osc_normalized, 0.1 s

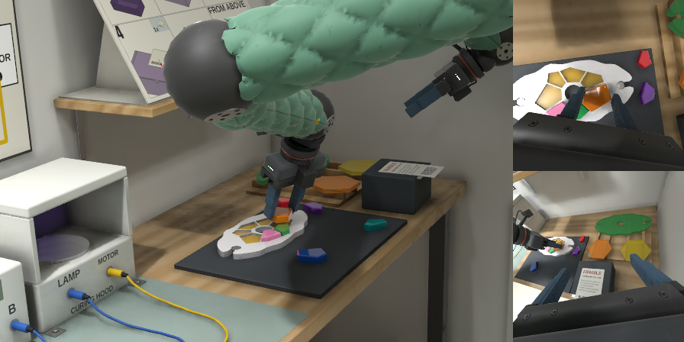R 497 -382 188, 77 23 -59, 21 -97 -11, 110. L 685 -106 50, 34 -20 -92, -52 -86 0, 49. Camera 175 1313 578, 35 -89 -29, -93 -35 -4

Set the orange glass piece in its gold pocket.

[0.000, 0.000, 0.000, 0.000, 0.000, 0.000, -1.00, 0.001, 0.000, -0.018, 0.001, 0.015, 0.014, 0.29]
